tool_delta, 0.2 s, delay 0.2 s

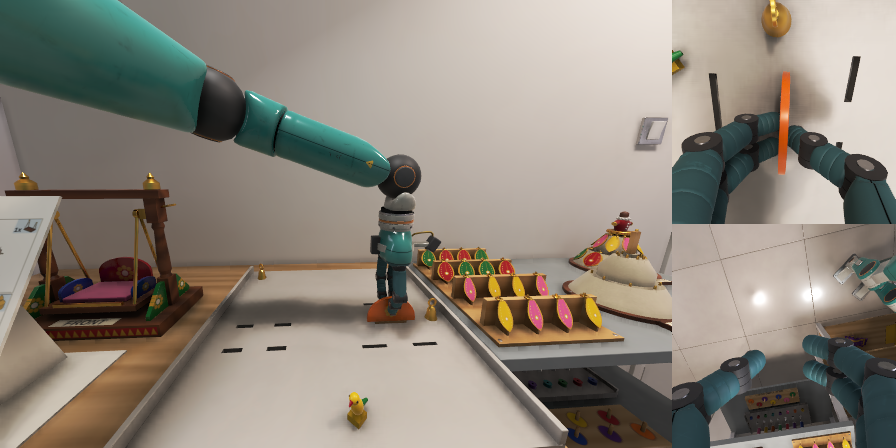R 466 -40 -207, 0 100 2, -100 0 9, 29, tips 0 -24 145, 12 23 146, -12 23 147. L 104 232 383, 0 100 0, 6 0 -100, 1, tips 0 9 145, 12 -9 146, -12 -9 146. Base. Head 46 11. Camera 287, 0 20 98, 100 0 0

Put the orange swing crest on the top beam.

R500500500500500500501t500500500i500500500m500500500 L468504450499500476499t500486492i500511495m500512494 B500500500 E499500
